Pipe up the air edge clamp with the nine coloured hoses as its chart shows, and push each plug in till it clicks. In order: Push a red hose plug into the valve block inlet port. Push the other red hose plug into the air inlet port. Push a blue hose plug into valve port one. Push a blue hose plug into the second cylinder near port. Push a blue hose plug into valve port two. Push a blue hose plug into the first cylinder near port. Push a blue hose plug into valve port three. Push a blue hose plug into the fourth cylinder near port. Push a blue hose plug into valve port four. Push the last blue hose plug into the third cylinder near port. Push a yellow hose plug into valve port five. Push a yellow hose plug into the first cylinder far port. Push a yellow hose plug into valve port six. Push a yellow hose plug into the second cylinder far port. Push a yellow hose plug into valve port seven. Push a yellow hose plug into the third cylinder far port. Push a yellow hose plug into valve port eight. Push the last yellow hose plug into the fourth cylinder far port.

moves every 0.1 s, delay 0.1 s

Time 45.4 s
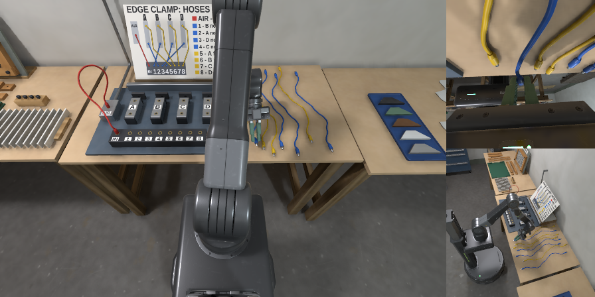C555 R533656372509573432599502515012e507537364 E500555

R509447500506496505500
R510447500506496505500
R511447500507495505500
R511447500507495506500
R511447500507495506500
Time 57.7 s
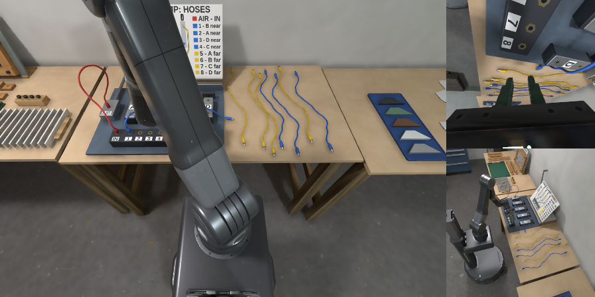C555 R484645382555580524461499592026e469518329 E500555

R527505523497510510500
R531506528497512513500
R533506531497512514500
R533506531498513514500
R532508531498513514500
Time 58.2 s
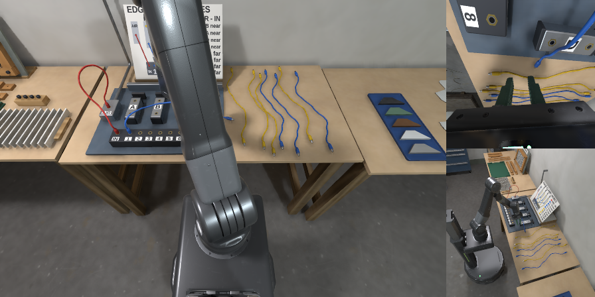C555 R501649399536593508484498599026e481520339 E500555

R530511530497512513500
R523517526498510511500
R515523519499508508500
R505524509499504504500
R499521502
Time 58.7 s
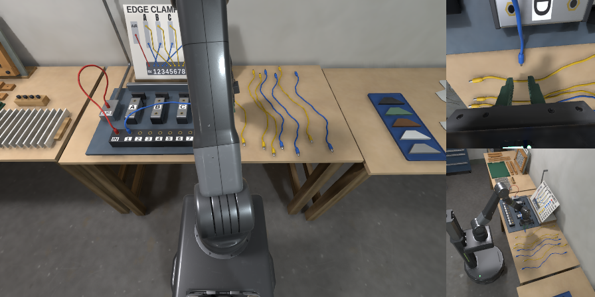C555 R510659409522597500498500600026e489528354 E500555

R497512499
R499503499501500500500
R500499499
R500499499
hold
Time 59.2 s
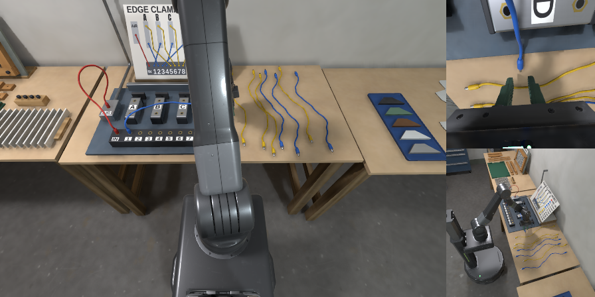C555 R509662409522597501498500600026e489530356 E500555

hold
R499499499
hold
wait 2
R498506500500502498500
R496513500500504495500
